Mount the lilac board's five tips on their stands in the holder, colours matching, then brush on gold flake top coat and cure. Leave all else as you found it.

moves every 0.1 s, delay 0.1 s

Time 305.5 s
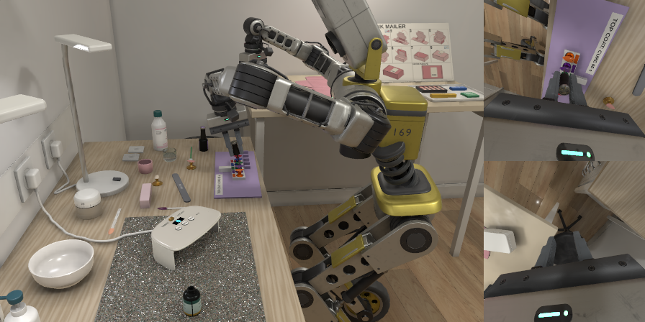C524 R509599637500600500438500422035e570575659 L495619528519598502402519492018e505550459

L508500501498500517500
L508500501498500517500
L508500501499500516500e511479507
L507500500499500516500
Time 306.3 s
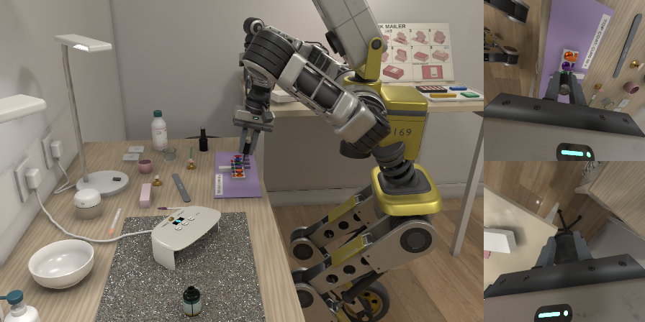C524 R509599637500600500438500422035e570575659 L501620528475597498404475492018e512536464

L497503500
L495500499500500500500
L493500499
L493500499
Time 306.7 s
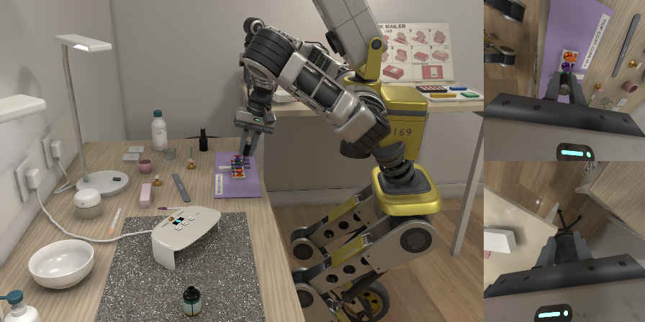C524 R509599637500600500438500422035e570575659 L500620528475597498404475492018e511537464

L496499500
L500498500
L506498501
L509501501
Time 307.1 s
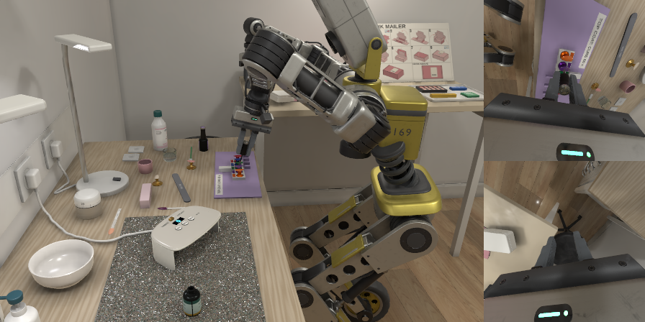C524 R509599637500600500438500422035e570575659 L500620528475597498404475492018e511537464

L506503500
L501503500
L497502500500500500500
L495500500
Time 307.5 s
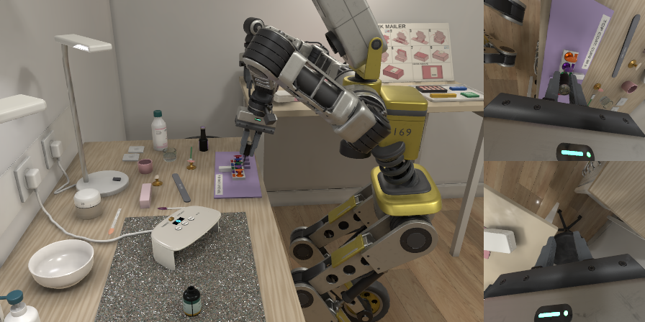C524 R509599637500600500438500422035e570575659 L501620528475597498404475492018e511537464

L493500499
L493500499
hold
L497501499
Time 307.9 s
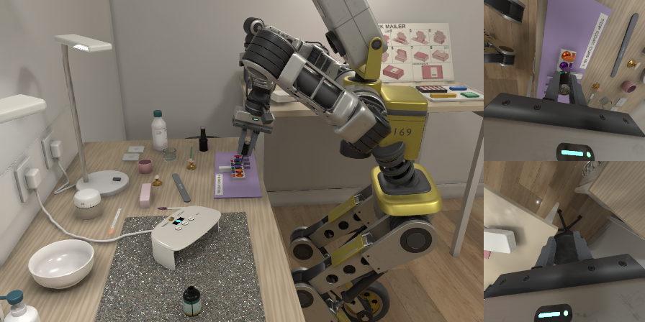C524 R509599637500600500438500422035e570575659 L499620528475597498404475492018e511537464

hold
hold
L500501500
L500500500
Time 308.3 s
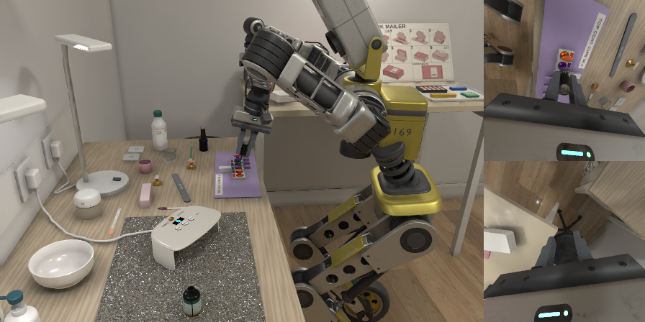C524 R509599637500600500438500422035e570575659 L498620528475597498404474492018e511537463

L500495500
L499487499e506493497
L499475493
L498468484500500499500
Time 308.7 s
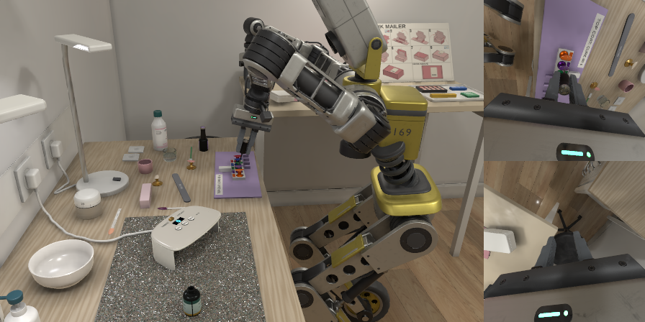C524 R509599637500600500438500422035e570575659 L498616527475597498404474492018e513535461

L495476465500500498500
L491489447500500497500e519512444
L490497437500500497500e524520439
L491500436500500497500e527526442
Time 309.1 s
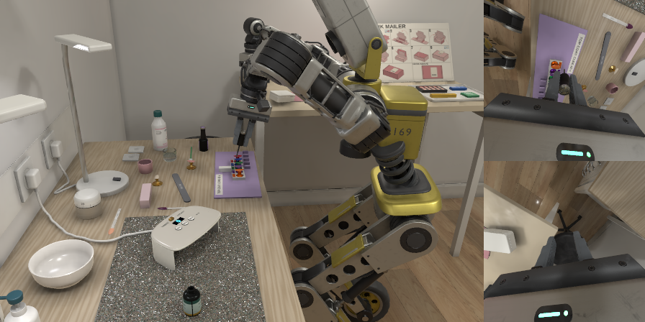C524 R509599637500600500438500422035e570575659 L495608510478597499403478492018e521540438

L491501436499500496500e529530447
L490500436499500496500e531533453
L490500436499499497500e532536459
L490500436499499497500e530541465
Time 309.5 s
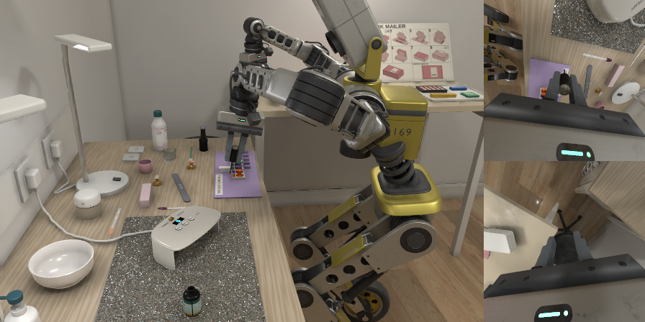C524 R509599637500600499438500422035e570575659 L490608479483599499402483492018e535554417

L490500436500500496500
L490501435499500496500
L489500435499500497500
L489500435499500497500
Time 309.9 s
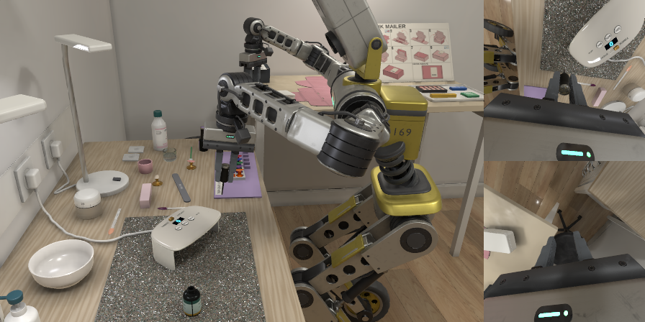C524 R509599637500600500438500422035e570575659 L487608455488599500401488492018e546570407

L490500435499500497500
L490500435499499497500
L490499435499499497500
L489499435499500496500
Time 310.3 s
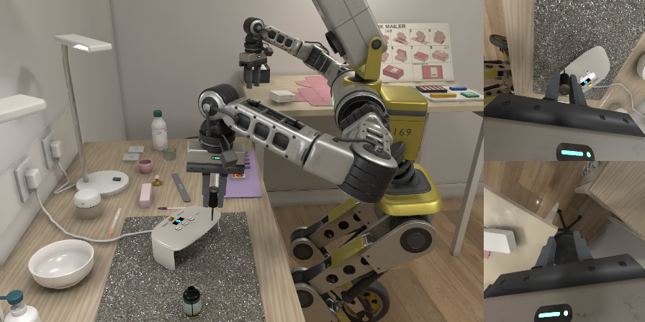C524 R509599637500600500438500422035e570575659 L481608424494600500401494492018e550576405

L489500435499500496500
L490500437499500497500e490488504
L491501444499500498500e488485505
L492503454499500498500
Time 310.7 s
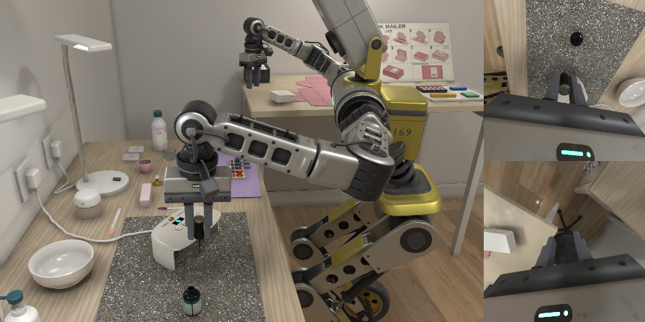C524 R509599637500600500438500422035e570575659 L478608401499600501400499492018e547572406

L494508472
L497511488
L498507497
hold
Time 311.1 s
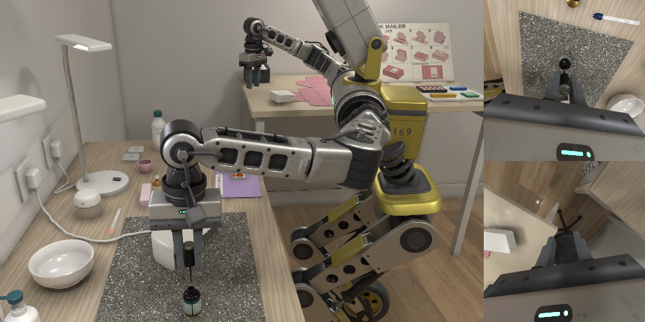C524 R509599637500600500438500422035e570575659 L476612391500600501400500492018e544571407

hold
hold
hold
hold
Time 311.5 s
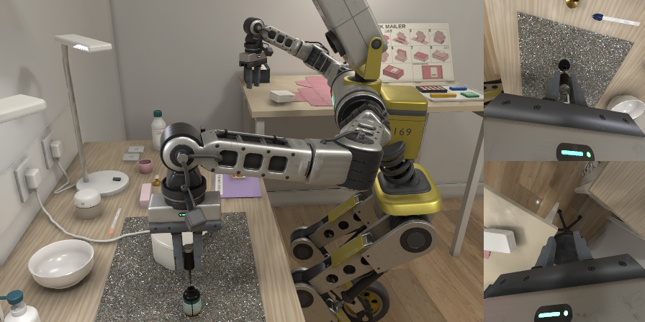C524 R509599637500600500438500422035e570575659 L476612391500600500400500492018e544571407

hold
L500502500
L500505500
L500507500
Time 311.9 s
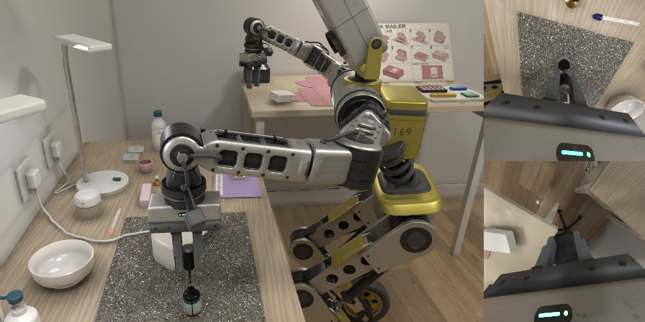C524 R509599637500600500438500422035e570575659 L476613391500600500400500492018e544571407

L500507500
L500506500
L500505500
hold
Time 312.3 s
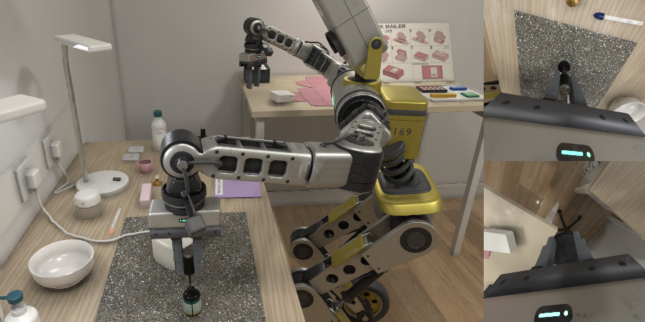C524 R509599637500600500438500422035e570575659 L476615391500600500400500492018e545572407

hold
hold
L500505500
L500510500
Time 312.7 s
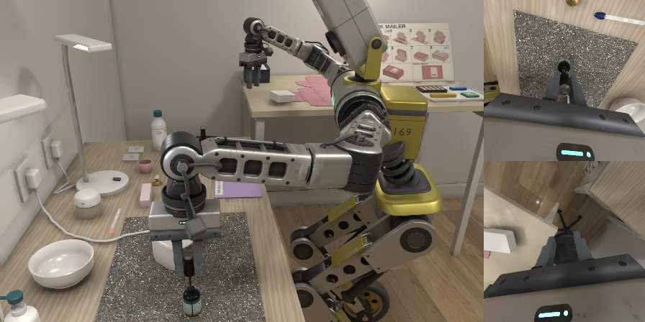C524 R509599637500600500438500422035e570575659 L476616391500600500400500492018e545572407

L500515500
L500517500
L499514500
L498509500
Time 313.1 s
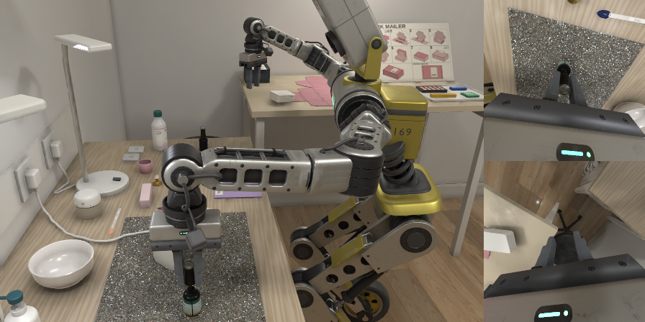C524 R509599637500600500438500422035e570575659 L476622391500600500400500492018e545574407

L500503499
L502501498
L503500500
L503500502
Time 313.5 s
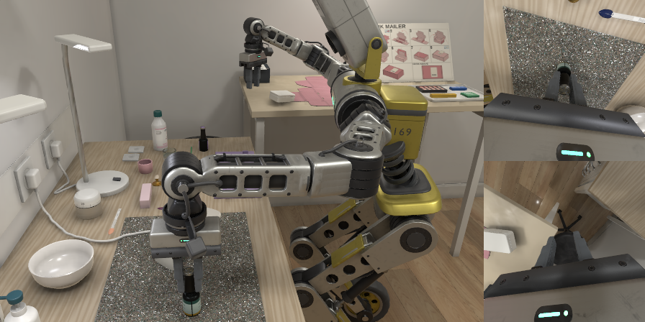C524 R509599637500600500438500422035e570575659 L476624391500600500400500492018e546575406

L500500503
L498499503
L498497501
L500495498
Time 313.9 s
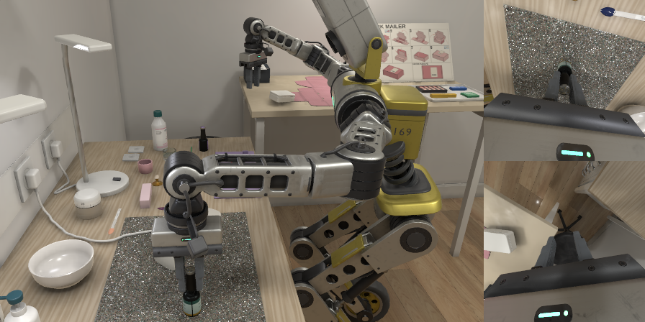C524 R509599637500600500438500422035e570575659 L476624392500600500400500492018e546575406

L500491498
L500488499
L500483500
L500480500
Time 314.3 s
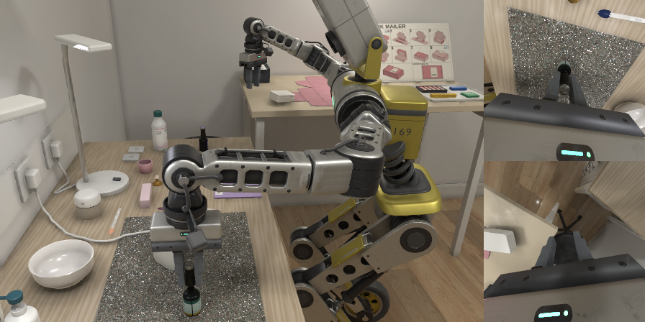C524 R509599637500600500438500422035e570575659 L476620391500600500400500492018e545573407

L500481500
L499484500
L500489500
L500493500
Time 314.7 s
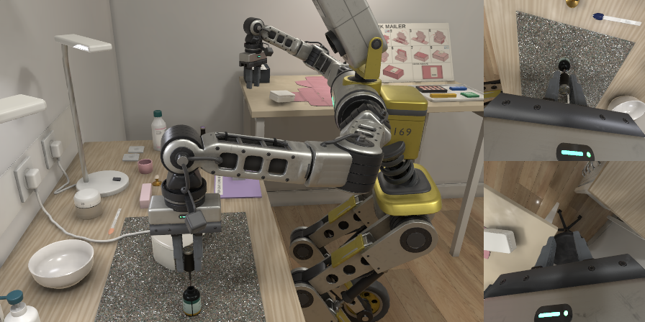C524 R509599637500600500438500422035e570575659 L476612391500600500400500492018e544571407

hold
hold
hold
hold
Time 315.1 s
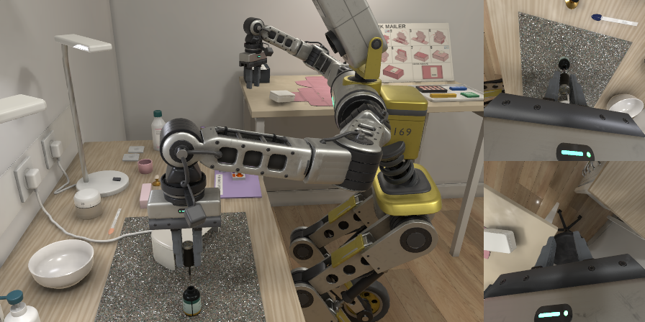C524 R509599637500600500438500422035e570575659 L476611391500600500400500492018e544571408

hold
hold
hold
L500495502
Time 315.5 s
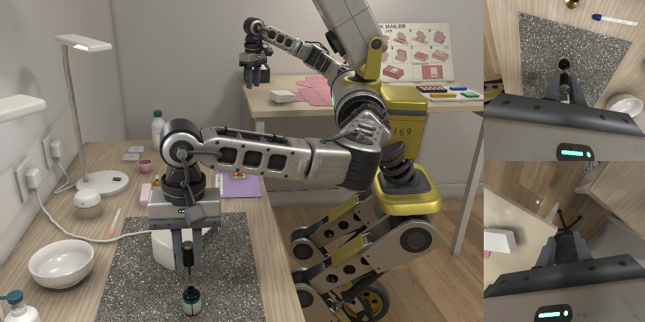C524 R509599637500600500438500422035e570575659 L476611391500600500400500492018e544571408

L501491507
L503492521499500501500
L506496535499500502500
L508499548500500503500
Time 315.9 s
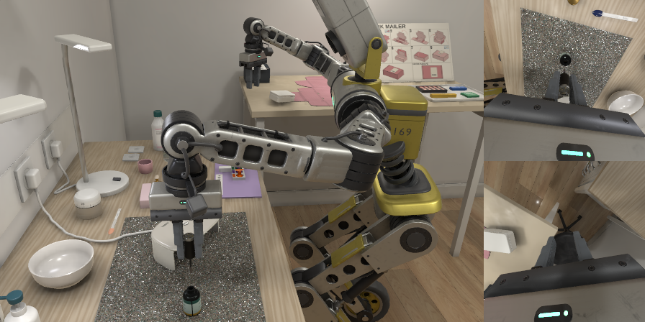C524 R509599637500600500438500422035e570575659 L477608397499600499400499492018e547573406

L509500557501500503500
L509500561501500503500
L509500561501500502500
L510501562501500502500
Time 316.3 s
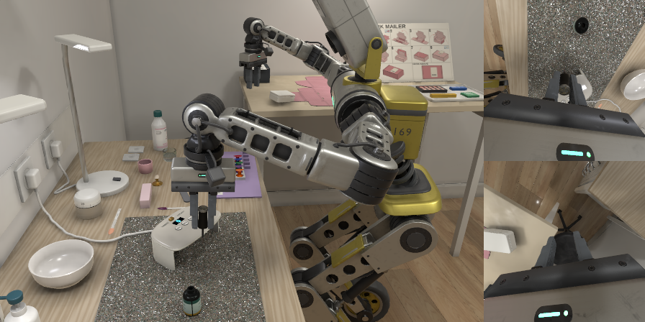C524 R509599637500600500438500422035e570575659 L481608424494600499400494492018e550576405

L510501562500500503500
L509500562500500503500
L509500563501500503500e485481507
L510501563501500503500
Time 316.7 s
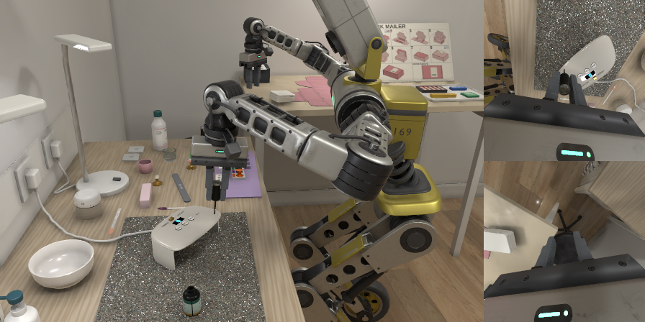C524 R509599637500600500438500422035e570575659 L486608451489599498401489492018e545571407

L510500562501500503500
L509501562501500502500
L509500563501500503500
L509500563500500503500e466467532
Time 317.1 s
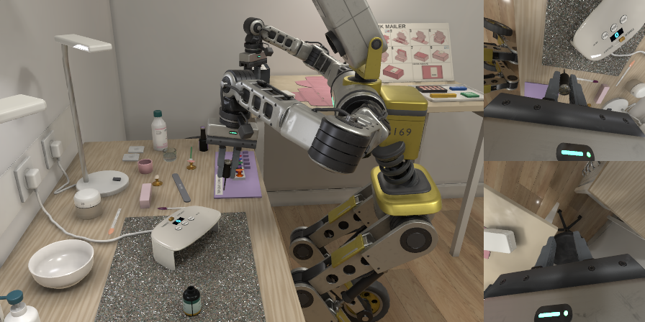C524 R509599637500600500438500422035e570575659 L490608474485599498401485492018e533560415

L510500563500500503500e466466539
L510500563501500503500e467468545
L509501563501500503500e468472551
L509501562501500502500e471476556
